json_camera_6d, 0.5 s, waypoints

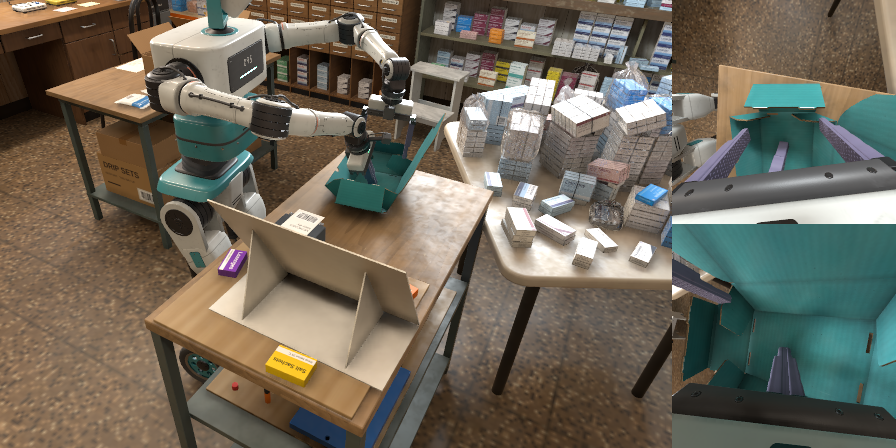R 114 -131 1563, 28 53 80, -29 84 -46, 0. L 147 -232 1575, -10 80 60, 98 19 -9, 128. Base. Camera 811, 3 -81 -58
{"right": {"position": [0.114, -0.131, 1.563], "rotation": [0.916, 0.105, -0.386, -0.288, 0.842, -0.455], "gripper": 0.000}, "left": {"position": [0.147, -0.232, 1.575], "rotation": [0.181, -0.574, 0.798, 0.978, 0.187, -0.088], "gripper": 0.128}, "base": [0.000, 0.000, 0.000]}

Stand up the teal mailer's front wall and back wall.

{"right": {"position": [0.113, -0.113, 1.575], "rotation": [0.918, 0.109, -0.382, -0.294, 0.833, -0.469], "gripper": 0.000}, "left": {"position": [0.133, -0.225, 1.589], "rotation": [0.181, -0.581, 0.793, 0.972, 0.228, -0.056], "gripper": 0.128}, "base": [0.000, 0.000, 0.000]}
